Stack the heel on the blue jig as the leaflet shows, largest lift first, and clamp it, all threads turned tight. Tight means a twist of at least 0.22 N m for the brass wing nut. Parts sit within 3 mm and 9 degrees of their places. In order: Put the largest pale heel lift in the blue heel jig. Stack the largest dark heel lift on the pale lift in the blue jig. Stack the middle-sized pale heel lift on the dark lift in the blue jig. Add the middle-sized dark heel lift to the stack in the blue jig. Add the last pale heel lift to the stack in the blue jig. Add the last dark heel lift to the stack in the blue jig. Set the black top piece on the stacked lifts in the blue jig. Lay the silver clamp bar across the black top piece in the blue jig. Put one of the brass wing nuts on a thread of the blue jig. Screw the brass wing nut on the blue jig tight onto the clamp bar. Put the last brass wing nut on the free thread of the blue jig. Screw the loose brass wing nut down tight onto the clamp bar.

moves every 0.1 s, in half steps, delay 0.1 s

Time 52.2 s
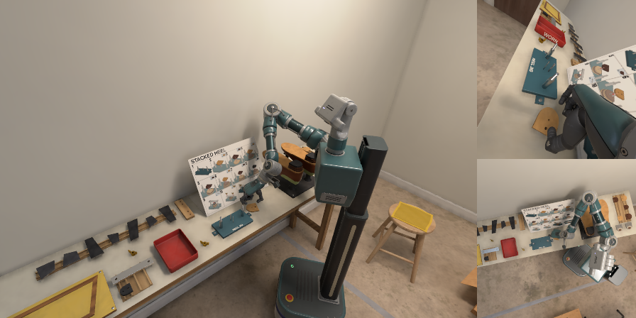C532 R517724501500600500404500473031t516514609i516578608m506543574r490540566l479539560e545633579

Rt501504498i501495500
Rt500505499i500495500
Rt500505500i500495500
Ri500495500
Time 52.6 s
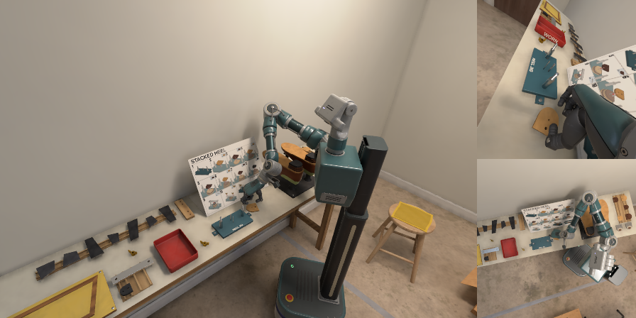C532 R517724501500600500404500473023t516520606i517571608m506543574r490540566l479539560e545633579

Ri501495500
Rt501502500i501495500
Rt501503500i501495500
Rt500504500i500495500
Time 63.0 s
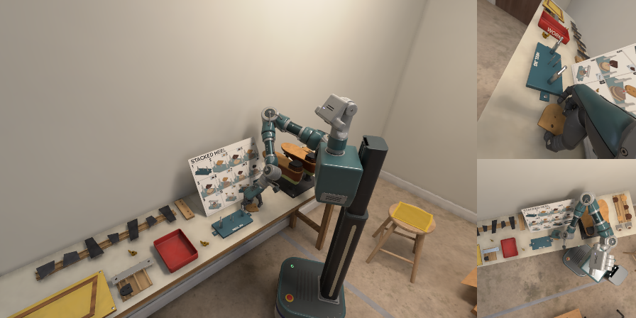C532 R517731501500600500404500472042t515507619i515585619m506544574r490540566l479539560e543639578

R499506497t500504492i501496492
R501504498t501505494i501496494
Rt501505495i501495495
Rt500501501i500499501
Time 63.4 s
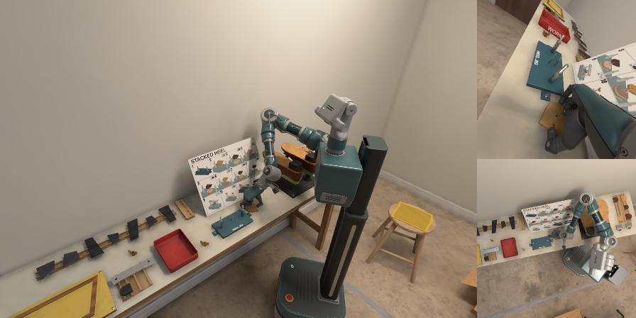C532 R517732501500600500404500472032t516514609i516579609m506544574r490540566l479539560e543641578

Rt500503500i501496499m500500498r500500498l500500499
Rt500504499i501496499m500500497r500500497l501500497
Rm500500497
Rt500503498i500497499m500500497r500500497l501501497
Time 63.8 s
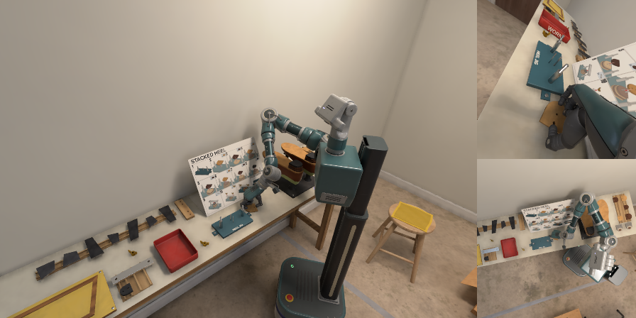C532 R517732501500600500404500472026t516518608i517574607m506544572r490540564l479539558e543641578

Rt500504498i500496499m500500497r500500497l500500497
Rt501503500i500496501m500500503r500500503l500500503
Rt501503500i500496501
Ri500496501m500500504l500500504
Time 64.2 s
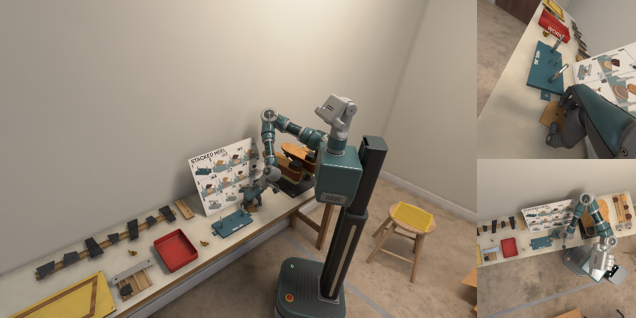C532 R517732501500600500404500472019t516522606i517570607m506543572r490540563l479539557e543641578

Rt501503500i501495500
Rt501503500i501495500
Rt500503500i500495500
Rt500503500i500495500
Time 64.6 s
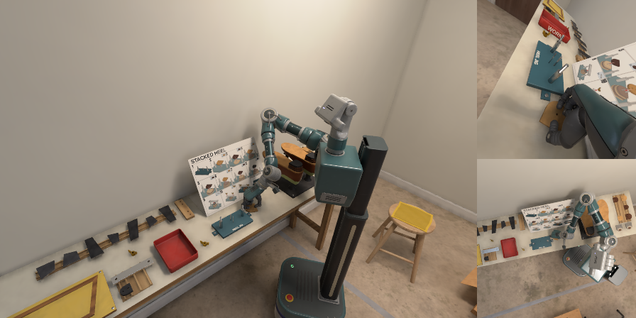C532 R517732501500600500404500472013t517525606i518564608m506543574r490540566l479539560e543641578

Rt500503500i500495500
Rt500504500i500495500
Rt500504500i500495500
Rt500504500i501495500
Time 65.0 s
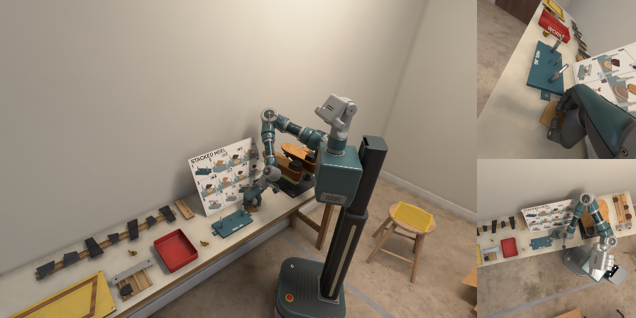C532 R517732501500600500404500472006t517530606i518559608m506543574r490540566l479539560e543641579

Rt500504500i501495500
Rt501504500i501495500
Rt500504500i500496500
Rt500502500i500500499
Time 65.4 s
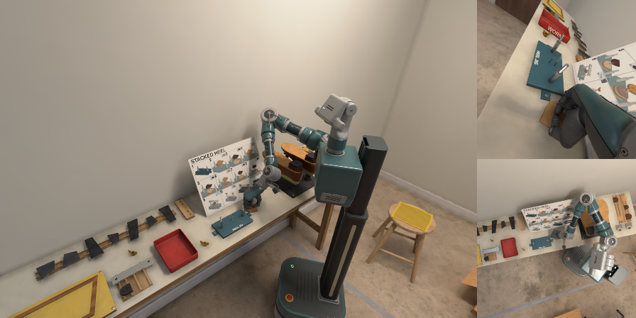C532 R517732501500600500404500472000t518535607i519553608m506543574r490540566l479539560e543641579

R502496496t500495500i499511500
R502490496t500489501i498517500
R501484498t499485500i497519500
R503482499t498483502i497518502e505478498
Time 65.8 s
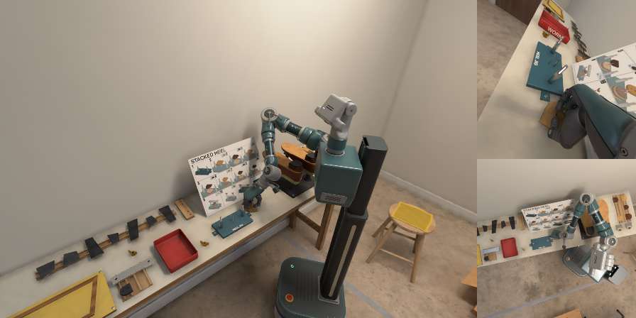C532 R517731500500600500404500472011t517529607i518565608m506544574r490540566l479539560e543640578

R503482499t497485508i498517510e505478498
R502484496t497488510i499510509
R501486498i500507506
R501490498t499497503i500502502
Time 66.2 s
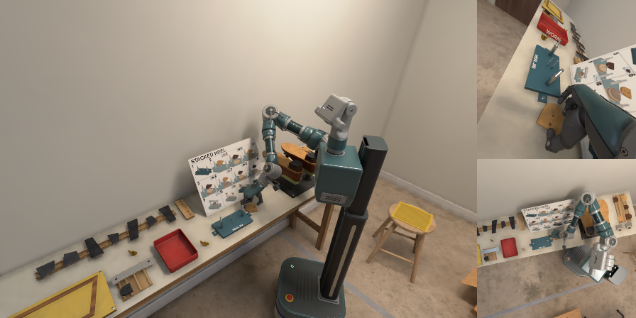C532 R517728500500600500404500472038t514511616i515584617m506544574r490540566l479539560e544636578

Rt501498501
hold
hold
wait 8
R497506496501502498500
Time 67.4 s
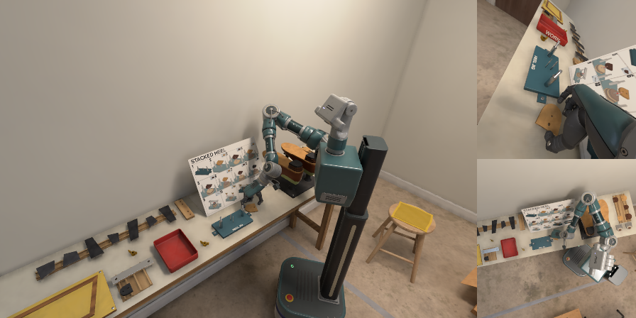C532 R517727501500600500404500472042t515508618i515586619m506544574r490540566l479539560e544635578

R495512497502502496500
R495514496
R499514497
R501514498
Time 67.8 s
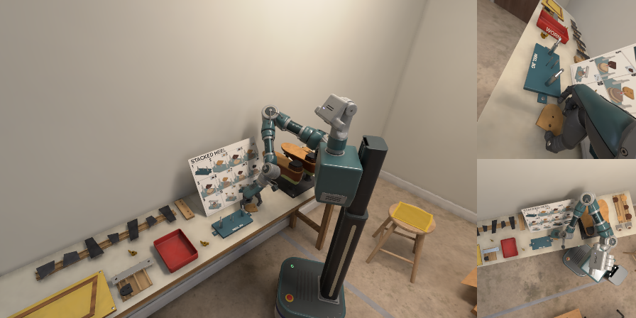C532 R516729500501600501404502473042t515508618i515586619m506544574r490540566l479539560e543636577

R503514499
R501512498
R501508498
R503508499
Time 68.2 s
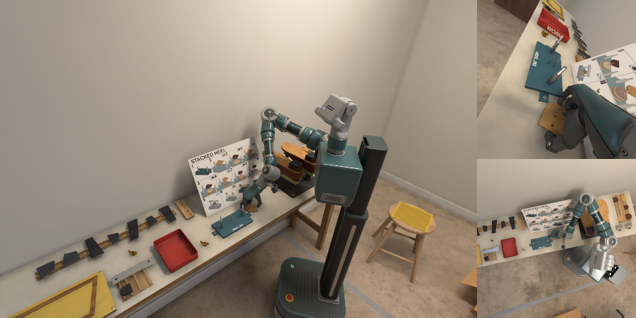C532 R516731500501600501404501473041t515508618i515585618m506544574r490540566l479539560e542639577

Ri500501501
hold
hold
R503508499t500505493i500496493
R503510499t500505492
